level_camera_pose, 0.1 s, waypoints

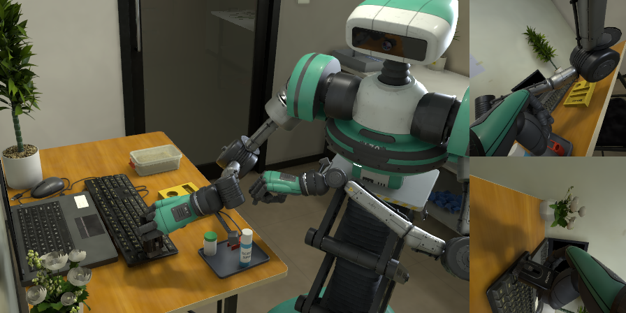R -162 667 908, -58 62 52, -70 -5 -72, 40, tips 16 18 124, 23 74 126, 6 74 125, -10 43 55, -22 42 51. L 92 648 1020, -52 85 10, 83 53 -16, 0, tips 21 -44 80, 17 -47 124, 6 -44 74, -10 -41 66, -22 -38 60. Base. Camera 760, 2 45 89, 100 -5 0
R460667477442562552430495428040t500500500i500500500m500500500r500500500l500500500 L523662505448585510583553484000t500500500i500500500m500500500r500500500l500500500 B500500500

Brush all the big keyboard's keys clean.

R449667495444565551429495429026t501530491i499485497m499485496r500499501l501500500 Li500501500
